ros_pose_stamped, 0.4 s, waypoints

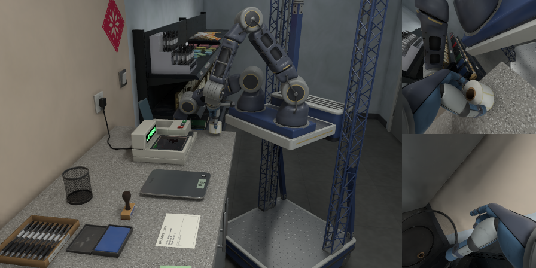R 533 -551 506, 0 0 -100, 89 -46 0, 60, tips 13 -10 103, 13 89 104, 6 36 62, -9 34 56. L 462 -96 968, 0 0 -100, 60 80 0, 35, tips 13 -7 104, 12 -72 105, 5 -36 57, -9 -34 51. Camera 1392 1084 1522, -54 -75 -37, -81 58 -1
right_pose: {position: {x: 0.5333, y: -0.5515, z: 0.5057}, orientation: {x: 0.854, y: 0.520, z: -0.002, w: 0.000}}
right_gripper: {position: 0.0602}
right_thumb: {thumb_x: 0.0128, thumb_y: -0.0104, thumb_z: 0.1031}
right_index: {index_x: 0.0125, index_y: 0.0885, index_z: 0.1038}
right_middle: {middle_x: 0.0055, middle_y: 0.0363, middle_z: 0.0619}
right_ring: {ring_x: -0.0086, ring_y: 0.0339, ring_z: 0.0556}
left_pose: {position: {x: 0.4622, y: -0.0963, z: 0.9682}, orientation: {x: 0.315, y: 0.949, z: 0.000, w: 0.002}}
left_gripper: {position: 0.0348}
left_thumb: {thumb_x: 0.0130, thumb_y: -0.0067, thumb_z: 0.1045}
left_index: {index_x: 0.0124, index_y: -0.0719, index_z: 0.1054}
left_middle: {middle_x: 0.0052, middle_y: -0.0363, middle_z: 0.0571}
left_ring: {ring_x: -0.0088, ring_y: -0.0340, ring_z: 0.0512}

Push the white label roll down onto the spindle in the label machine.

right_gripper: {position: 0.0608}
right_thumb: {thumb_x: 0.0123, thumb_y: -0.0109, thumb_z: 0.1037}
right_index: {index_x: 0.0126, index_y: 0.0887, index_z: 0.1038}
right_middle: {middle_x: 0.0055, middle_y: 0.0363, middle_z: 0.0620}
right_ring: {ring_x: -0.0086, ring_y: 0.0338, ring_z: 0.0557}
left_pose: {position: {x: 0.5096, y: -0.1125, z: 1.0359}, orientation: {x: 0.230, y: 0.973, z: 0.001, w: 0.001}}
left_gripper: {position: 0.0203}
left_thumb: {thumb_x: 0.0139, thumb_y: -0.0242, thumb_z: 0.1026}
left_index: {index_x: 0.0138, index_y: -0.0543, index_z: 0.1035}
left_middle: {middle_x: 0.0052, middle_y: -0.0363, middle_z: 0.0545}
left_ring: {ring_x: -0.0088, ring_y: -0.0345, ring_z: 0.0495}
